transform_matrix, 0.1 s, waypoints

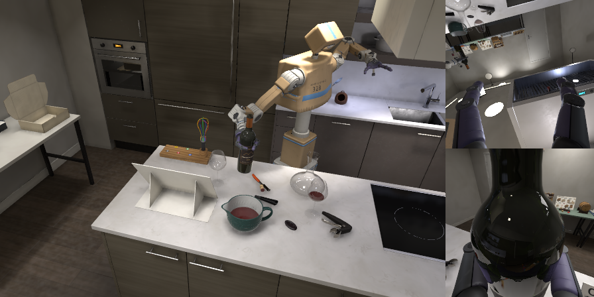R 239 -882 422, 78 -61 -15, -61 -79 -1, 16, tips 0 -22 144, 0 11 139. L 328 244 560, 57 -82 -7, 81 54 20, 126, tips 0 75 146, 0 -74 147. Base. Camera 1012 -1830 1190, -60 60 -53, 70 71 2
right matrix: 0.112 -0.614 0.781 0.239 -0.103 -0.789 -0.605 -0.882 0.988 -0.012 -0.152 0.422; gripper: 0.016; thumb: 0.000 -0.022 0.144; index: 0.000 0.011 0.139
left matrix: 0.124 0.815 0.566 0.328 0.171 0.544 -0.821 0.244 -0.977 0.199 -0.072 0.560; gripper: 0.126; thumb: 0.000 0.075 0.146; index: 0.000 -0.074 0.147
base: 0.000 0.000 0.000

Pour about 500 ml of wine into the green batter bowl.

right matrix: 0.101 -0.589 0.801 0.242 -0.106 -0.807 -0.580 -0.883 0.989 -0.026 -0.144 0.428; gripper: 0.001; thumb: 0.000 0.011 0.128; index: 0.000 -0.021 0.123
left matrix: 0.124 0.815 0.566 0.328 0.170 0.545 -0.821 0.245 -0.978 0.198 -0.071 0.560
